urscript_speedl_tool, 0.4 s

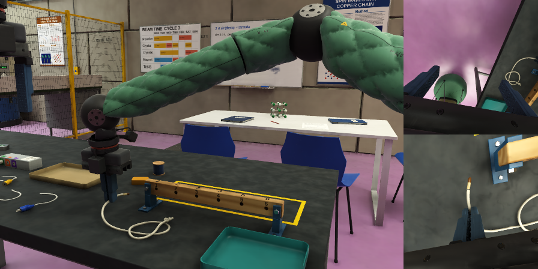R -222 307 775, 4 100 9, 92 0 -38, 3. L -301 56 472, 0 100 0, 35 0 94, 110. Camera 1202, 0 19 98, 100 -1 0

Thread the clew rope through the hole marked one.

speedl(in_tool([-0.025, 0.144, -0.027, 0.08, 0.21, -0.52]), a=5) # right
rq_move(255) # right
speedl(in_tool([0.000, 0.001, 0.000, 0.00, 0.00, 0.00]), a=5) # left
rq_move(0) # left
